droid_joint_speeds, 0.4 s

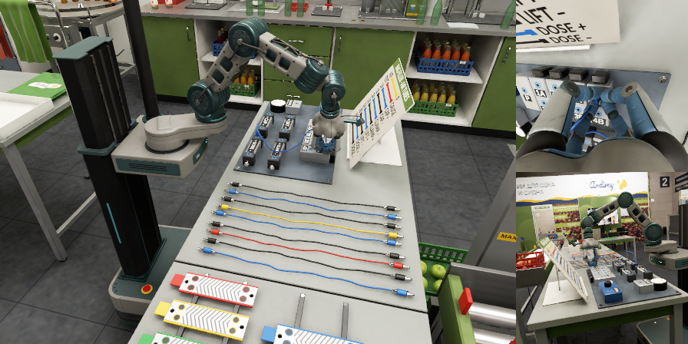R joints -23 42 30 93 -29 58 146, 623 40 920, 2 26 -96, -76 -62 -19, 7, tips 0 -16 155, 10 0 153, 0 10 153, -22 0 158. Torso joints 566. Base. Camera 572 -1043 1584, -14 80 -59, 99 17 -1

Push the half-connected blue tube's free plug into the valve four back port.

[0.00, 0.00, 0.01, 0.00, 0.00, 0.00, 0.00, 0.81, 0.000, -0.034, 0.010, 0.037, 0.000, 0.013, 0.000, 0.037, 0.013, -0.038, 0.000, 0.016, 0.001, 0.000, 0.000, 0.000]
